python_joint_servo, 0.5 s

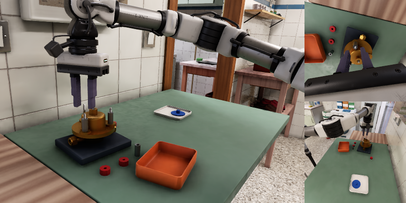R joints 15 105 -87 79 -76 96 -46, 769 249 1003, -1 0 -100, 94 35 -1, 28. Torso joints 608. Base. Camera 322 626 1183, 53 -80 -29, -83 -56 5
arm.servo_j([0.270, 1.825, -1.516, 1.371, -1.322, 1.672, -0.806])
arm.gripper.move(0.028)
torso.move(0.608)
base.move(0.000, 0.000, 0.000)

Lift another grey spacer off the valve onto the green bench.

arm.servo_j([0.280, 1.779, -1.553, 1.412, -1.361, 1.619, -0.791])
